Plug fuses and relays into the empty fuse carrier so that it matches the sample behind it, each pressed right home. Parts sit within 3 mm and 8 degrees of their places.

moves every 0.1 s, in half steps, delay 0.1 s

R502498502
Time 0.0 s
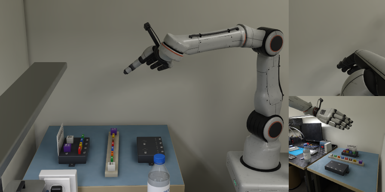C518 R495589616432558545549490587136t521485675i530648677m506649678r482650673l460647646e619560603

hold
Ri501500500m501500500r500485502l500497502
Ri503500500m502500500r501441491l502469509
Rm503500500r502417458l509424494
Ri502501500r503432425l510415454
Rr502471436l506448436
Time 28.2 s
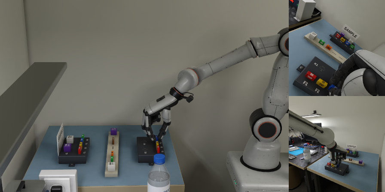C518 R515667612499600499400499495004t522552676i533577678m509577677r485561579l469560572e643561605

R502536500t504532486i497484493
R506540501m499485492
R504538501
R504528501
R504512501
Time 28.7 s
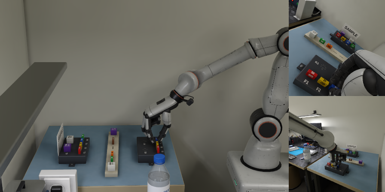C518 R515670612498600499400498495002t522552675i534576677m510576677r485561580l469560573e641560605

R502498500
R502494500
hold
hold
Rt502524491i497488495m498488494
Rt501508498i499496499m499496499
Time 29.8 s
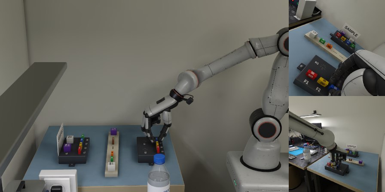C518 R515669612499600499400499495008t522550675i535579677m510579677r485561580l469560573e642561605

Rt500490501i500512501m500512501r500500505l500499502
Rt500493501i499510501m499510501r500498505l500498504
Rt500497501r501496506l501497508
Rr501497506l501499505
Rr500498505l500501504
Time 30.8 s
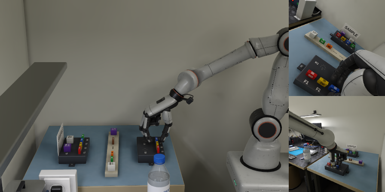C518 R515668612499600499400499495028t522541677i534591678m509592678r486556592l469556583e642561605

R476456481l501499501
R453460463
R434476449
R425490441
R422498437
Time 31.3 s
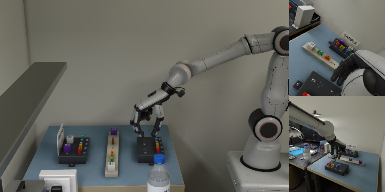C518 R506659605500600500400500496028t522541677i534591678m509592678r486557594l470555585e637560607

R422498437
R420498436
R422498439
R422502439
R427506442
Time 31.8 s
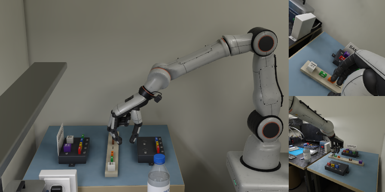C518 R484659587501600500400501496028t522541677i534591678m509592678r486557594l470555585e614561606

R442518454497498504500
R463526473
R484520488
hold
R502498502
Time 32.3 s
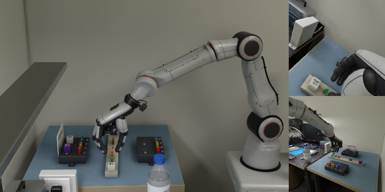C518 R470664576500600500400500495028t522542677i534591678m509592678r486557594l470555585e600565602

hold
hold
hold
hold
R503496505
hold
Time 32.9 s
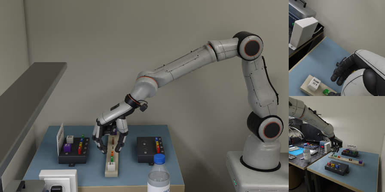C518 R470664577499600499400499495028t522542677i534591678m509592678r486557594l470555585e600565602

hold
hold
R502522502t499505500i500495500m500495500
R502544502502500500500
R502548500t500505500i500495500m500495500
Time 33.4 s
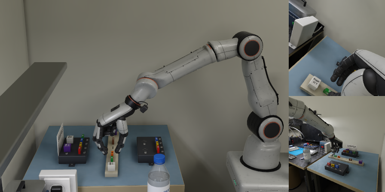C518 R470667577499600500400499495023t521544677i534588678m509589678r486557594l470555585e600565602

R502534500t500505500i500495500m500495500
R502518500t500504500i500495500m500495500
R502508502t500504500i500494500m500494500
Rt500505500i500494500m500494500
Rt500505500i500494500m500494500
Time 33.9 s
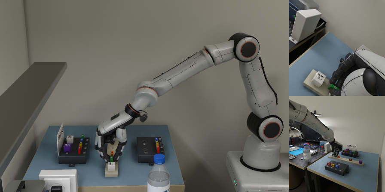C518 R470674577499600500400499495008t521551677i534580678m509581678r486557594l470555585e596566601

Rt500501499i500499499m500499499
Rt501508497i499497498m500497498r500500498l500500499
R502500500t501515495i498494497m499494496r500500496l500500496
Rt502519494i498491497m499492496r500500496l501500496
R502494500t502517494r500500496l501501496
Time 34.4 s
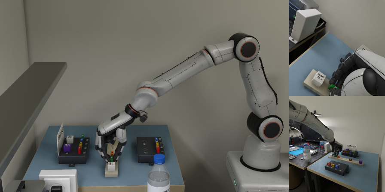C518 R470674577499600500400499495004t521553676i534578678m509579678r486557591l470556582e596566601

R502472502m500492496r500500496l501501496
R505446507r500500496
R517428523r499501496l500501497
R530422543r499501496l500501497
R546444565
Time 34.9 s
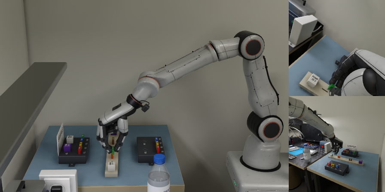C518 R472663580499600500400499495004t522553676i534578678m509578678r486557585l470557576e601564603

R555472582r500501496l500501497
R558494589
R560498589
R564500590501498496500r499502499l500501499
R569500588
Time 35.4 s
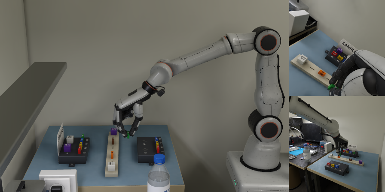C518 R487657602498600500400498494004t522553676i534578678m509578678r486558581l469559573e618560607

R573502583
R579504571r500502499
R587510554
R588518536
R562532521
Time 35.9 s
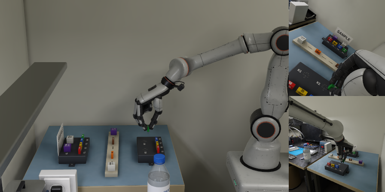C518 R508658621498600499400498494004t522553676i534578678m509578678r486561580l469559572e636560606

R529540510
R508530503
hold
hold
hold
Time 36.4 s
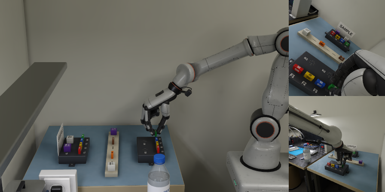C518 R514664622500600500400500494004t522553676i534578678m509578678r486561579l469559572e640561604

hold
hold
R500500500
hold
R500500498
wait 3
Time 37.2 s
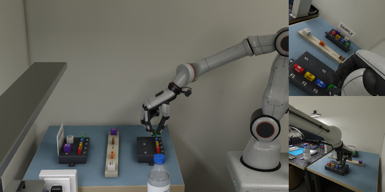C518 R514664622500600500400500494004t522553676i534578678m509578678r486561579l469559572e640560604

R502504500
R502508500500502500500
R500512500
R500514500
hold
hold
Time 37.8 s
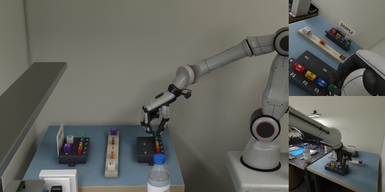C518 R514667622500600500400500495004t522553676i534578678m509578677r486561579l469559572e639560604

hold
R502516500t503525491i497487495m499488495
R502528500t504532487i496484493m498485493
R502534500i496483493
R504540501t504533487m499485493
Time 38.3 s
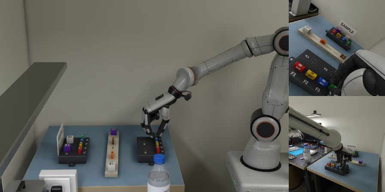C518 R514669622499600500400499495003t521553676i533577677m509577677r486561579l469559572e638560605

R504534501t504533486i497485494
R502530500
R502514500
R500498500
R500496500
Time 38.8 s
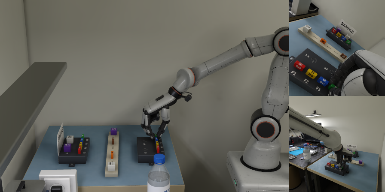C518 R514669622499600500400499495003t522553676i534577677m510577677r486561579l469559572e638560605

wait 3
Rt503525490i497488495m498489494
Rt501509497i499496498m499496498
Rt500499500i500501500m500501500
Rt500499500i500501500m501501500
Rt500499500i500502500m501502500
Rt500499500i500502500m500502500
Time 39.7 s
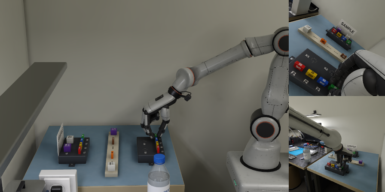C518 R514669622500600500400500495007t522550676i534579678m510579678r486561579l469559572e638560605

Rt500495500i500506500m500507500r500499502l500499502
Rt500488500i500512500m499512500r500500505
Rt500485500i500516500m499516500r500498505l501497507
Rt500487500i500515500m499515500r500497509l501499504
Rl501498507
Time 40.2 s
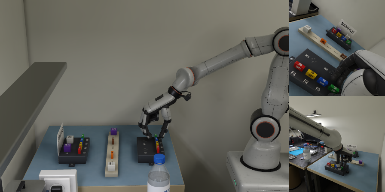C518 R514669622500600500400500495036t521537676i534594678m509595678r486559585l469557577e638560605

Rr500501505l501499506
Rr500500503l501498504
Rr500500502l501500502
Rr500499502
Rl500500501
hold
R500498500
R500494500
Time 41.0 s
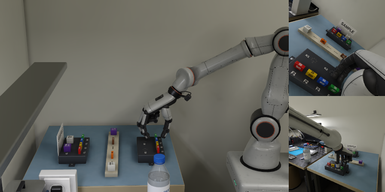C518 R514669622500600500400500495048t521532676i534600678m509601678r486557594l469555584e638560605

R502478500
R499460496
R480456471
R460464442
R444478424
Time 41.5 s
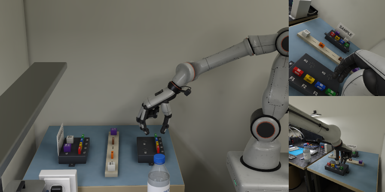C518 R513662620500600500400500495048t521532676i534600678m509601678r486557594l469555585e640561604

R439492417
R437498413
R439498413
R437498413
R437500413
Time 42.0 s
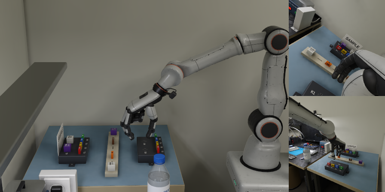C518 R496659597501600501400501495048t521532676i534600678m509601678r486557594l469555585e627560607

R439498413497500504500
R437498413
R439500415
R442506419
R456520437
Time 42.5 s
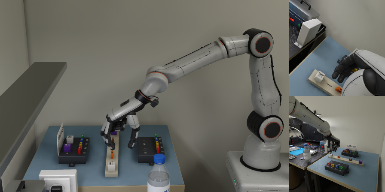C518 R478659573500600501400500495048t521532676i534600678m509601678r486557594l469555585e608562602

R470530457
R486522482
hold
hold
hold
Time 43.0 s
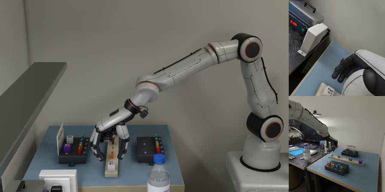C518 R471665563500600501400500495048t521532676i534600678m509601678r486557594l469555585e598566598

hold
hold
hold
R503496505
hold
hold
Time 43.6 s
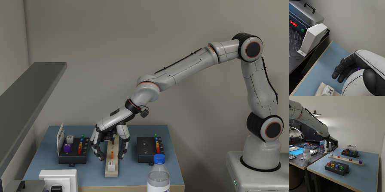C518 R471664563499600500400499495048t521532676i534600678m509601678r486557594l469555585e599565598

hold
R502520500t500504500i500497500m500496500
R502542500
R502546502t500504500i500496500m500496500
R502534502t500503500i500497500m500496500
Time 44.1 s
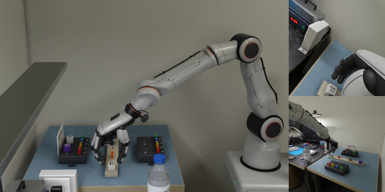C518 R471670563500600500400500495041t521535676i534598678m509598678r486557594l469555585e597566598

R502518502t500503500i500497500m500496500
R504508501t500503500i500497500m500496500
Rt500503500i500497500m500496500
R502498502t500503500i500497500m500496500
Rt500503500i500497500m500496500
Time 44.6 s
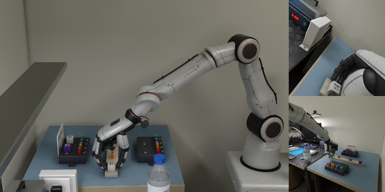C518 R471674563499600500400499495032t522539676i534593678m509592678r486557594l469555585e595567597

Rt500504500i500497500m500496500
Ri500497500m500495500
Rt499499500i500496500m500501500
Rm500501500
Rt500504499i499500500m500498499
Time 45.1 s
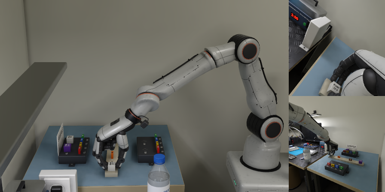C518 R471674563499600500400499495027t521541677i534588678m509589678r486557594l469555585e595567597

R502494500t501512497i499499499m500494498r500500497l501501498
R504474501t502518496i499495498m499491497r500500496l501501496
R505450505t502518496i499492498m499491497r500500496
R511430520r500500496l501501496
R523424541r500500496l501501496
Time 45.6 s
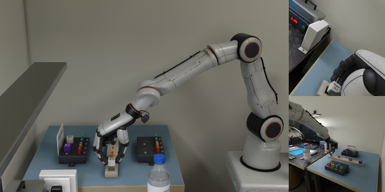C518 R472669563499600500400499495023t522544676i533589678m509587678r486557590l470556581e598566598

R536444563t501516495m500491496r500501496
R545470581500498498500r500501496l500501497
R550490590
R552496592r499501496l500501497
R552500592
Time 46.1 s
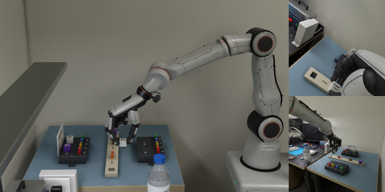C518 R483657583499600500400499494023t522544676i533588678m509587678r486558584l470558576e613561605

R552500592r499501497l500501497
R552500592500498498500
R552502590r500502498
R548512587
R544522577
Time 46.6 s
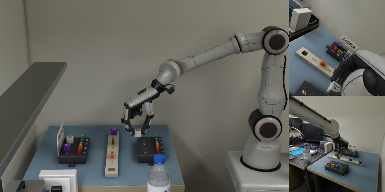C518 R497657607499600499400499493023t522544676i533588678m509587678r486560580l469559572e627560607

R529534550
R513538524
R503526506
R502510502502500498500
hold
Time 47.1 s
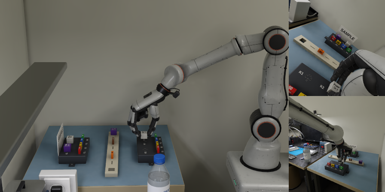C518 R502665617500600499400500493023t522544676i533588678m509587678r486560579l469559572e629560607

hold
hold
hold
R500500498
hold
R500500498
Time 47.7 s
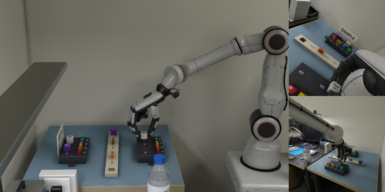C518 R502665616500600500400500493023t522544676i533588678m509587678r486560579l469559572e629560607

hold
hold
hold
R502502500500496500500
R502506500500492500500
R502512500
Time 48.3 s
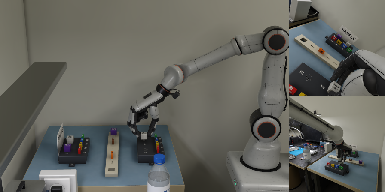C518 R502665616500600500400500491023t522544676i533588678m509587678r486560579l469559572e628560607

R502514500
hold
hold
hold
R502516500t501526492i498488496m499487495r500501500l500500501
